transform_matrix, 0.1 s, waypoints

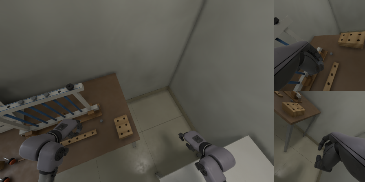R 288 -291 106, 0 0 -100, 94 35 0, 7, tips 16 31 108, 22 62 110, 5 44 74, -11 40 66, -27 38 59. L 399 292 184, 1 0 -100, -93 37 -1, 11, tips 15 -34 124, 22 -59 125, 5 -60 125, -12 -43 56, -28 -40 51. Base. Head -6 60. Camera 226 -7 854, 50 -6 -87, -11 -99 0
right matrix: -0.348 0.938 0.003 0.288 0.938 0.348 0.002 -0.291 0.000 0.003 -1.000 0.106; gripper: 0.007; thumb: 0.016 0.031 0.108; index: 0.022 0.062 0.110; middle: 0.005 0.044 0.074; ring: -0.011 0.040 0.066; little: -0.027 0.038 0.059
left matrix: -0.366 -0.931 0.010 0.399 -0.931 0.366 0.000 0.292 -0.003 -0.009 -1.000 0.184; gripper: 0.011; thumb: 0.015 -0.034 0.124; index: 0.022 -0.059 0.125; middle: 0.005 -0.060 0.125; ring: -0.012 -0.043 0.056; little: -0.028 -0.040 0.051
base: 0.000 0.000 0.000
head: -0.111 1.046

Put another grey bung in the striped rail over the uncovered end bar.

right matrix: -0.347 0.938 0.003 0.288 0.938 0.347 -0.001 -0.292 -0.003 0.003 -1.000 0.106; thumb: 0.015 0.030 0.108; index: 0.022 0.061 0.110
left matrix: -0.335 -0.942 -0.001 0.411 -0.942 0.335 0.000 0.326 0.001 0.001 -1.000 0.255; gripper: 0.000; thumb: 0.019 -0.061 0.112; index: 0.021 -0.045 0.120; middle: 0.005 -0.048 0.119; little: -0.027 -0.040 0.051
head: -0.108 1.046
